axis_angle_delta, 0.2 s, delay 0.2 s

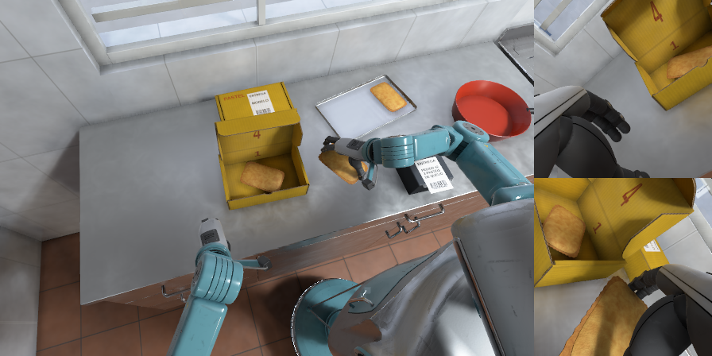R 447 -153 1021, 2 -11 -99, 99 14 0, 96, tips 15 -23 117, 22 115 119, 4 115 120. L 434 272 1086, 0 0 -100, -98 21 0, 50, tips 15 -15 125, 21 -79 125, 5 -79 126. Base. Camera 238 288 1777, 35 -27 -89, -59 -81 1

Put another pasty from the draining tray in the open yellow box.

right position: 1.9 9.0 -0.2; rotation: 0.04 0.03 1.00 10.9; thumb: -0.1 0.4 0.1; index: -0.1 -0.9 0.3; middle: 0.1 -0.4 0.1
left position: 0.0 0.0 0.0; gripper: 5.0; thumb: 0.0 0.0 0.0; index: 0.0 0.0 0.0
